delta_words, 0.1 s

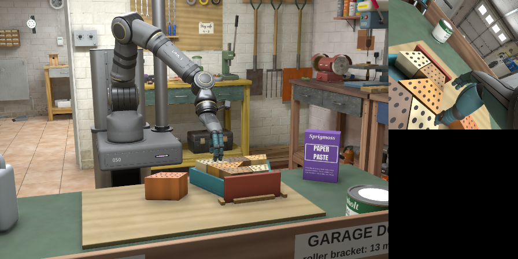R 55 317 1130, -2 100 -2, 20 -2 -98, 68, tips 13 -1 105, 18 80 105, 3 80 106. Base. Camera 1286, 0 21 98, 100 1 0

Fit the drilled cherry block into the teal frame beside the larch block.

R left 63 up 1 near 21 cw 7 open 1t500500500i500500500m500500500
